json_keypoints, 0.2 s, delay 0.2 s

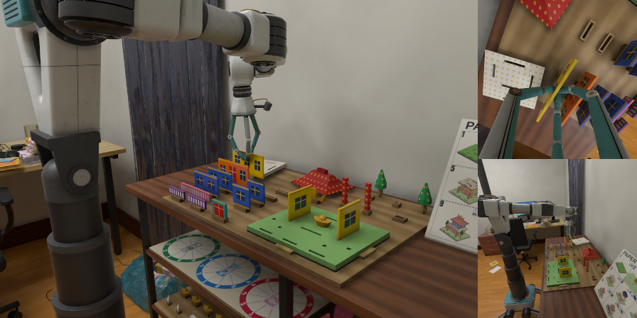R 603 152 105, 4 0 -100, -100 -1 -4, 2, tips 0 -12 199, 4 3 200, -5 3 199. Base. Camera -210 -776 432, 62 74 -26, 76 -65 -4
{"arm": {"points": [598.3, 151.8, 224.8, 614.6, 152.0, 105.4, 592.4, 151.8, 104.5], "thumb": [0.0, -11.9, 199.3], "index": [3.6, 2.7, 199.6], "middle": [-5.3, 2.9, 199.2]}, "base": [0.0, 0.0, 0.000]}

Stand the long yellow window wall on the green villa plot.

{"arm": {"points": [586.7, 55.5, 245.3, 601.7, 55.8, 125.8, 581.7, 55.6, 125.0], "thumb": [0.0, -3.7, 196.9], "index": [-7.2, -4.2, 195.2], "middle": [4.4, -3.0, 195.3]}}
